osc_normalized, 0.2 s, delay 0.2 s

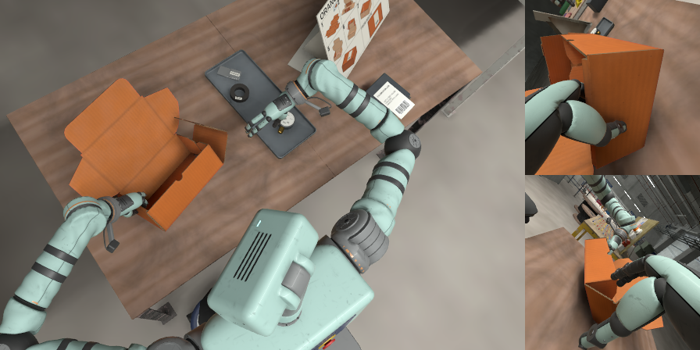R 459 -251 181, 3 37 -93, 5 93 37, 78, tips 13 -6 104, 18 85 106, 4 84 106. L 474 134 85, 5 0 -100, -17 98 -1, 2, tips 16 -38 102, 19 -53 105, 3 -52 102. Base. Camera 119 131 1179, 22 -29 -93, -57 -81 12

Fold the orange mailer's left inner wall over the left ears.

[-0.036, 0.009, -0.141, 0.217, -0.010, -0.028, -0.91, 0.000, 0.000, 0.000, 0.000, 0.000, 0.000, 0.000, 0.000, 0.000, -0.039, -0.022, -0.042, 0.023, -0.196, -0.066, 0.99, -0.006, -0.001, 0.006, -0.003, 0.005, -0.006, 0.003, 0.000, 0.006, 0.000, 0.000, 0.000]
